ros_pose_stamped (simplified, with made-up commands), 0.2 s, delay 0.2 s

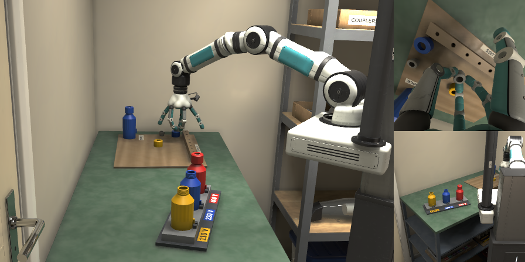R 767 -92 84, 0 0 -100, -36 93 0, 21, tips 0 -17 146, 96 -31 142, 11 15 146, -11 15 146, -94 -31 142. Base. Camera -265 1391 581, 51 -81 -27, -84 -55 4
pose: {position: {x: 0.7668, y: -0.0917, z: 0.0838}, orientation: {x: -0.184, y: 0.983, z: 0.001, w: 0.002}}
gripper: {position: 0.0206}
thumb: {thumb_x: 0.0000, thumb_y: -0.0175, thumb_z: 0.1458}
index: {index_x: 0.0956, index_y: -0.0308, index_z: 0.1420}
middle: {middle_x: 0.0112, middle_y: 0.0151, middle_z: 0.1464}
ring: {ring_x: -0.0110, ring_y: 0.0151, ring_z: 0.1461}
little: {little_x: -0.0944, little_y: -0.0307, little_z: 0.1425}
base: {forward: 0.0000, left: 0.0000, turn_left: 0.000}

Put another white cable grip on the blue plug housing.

pose: {position: {x: 0.7067, y: -0.0162, z: 0.1432}, orientation: {x: -0.170, y: 0.986, z: 0.002, w: -0.001}}
gripper: {position: 0.0060}
thumb: {thumb_x: 0.0000, thumb_y: -0.0025, thumb_z: 0.1369}
index: {index_x: 0.0897, index_y: -0.0292, index_z: 0.1450}
middle: {middle_x: 0.0026, middle_y: 0.0034, middle_z: 0.1391}
ring: {ring_x: -0.0033, ring_y: 0.0036, ring_z: 0.1389}
little: {little_x: -0.0894, little_y: -0.0287, little_z: 0.1454}
base: {forward: -0.0001, left: 0.0001, turn_left: 0.000}
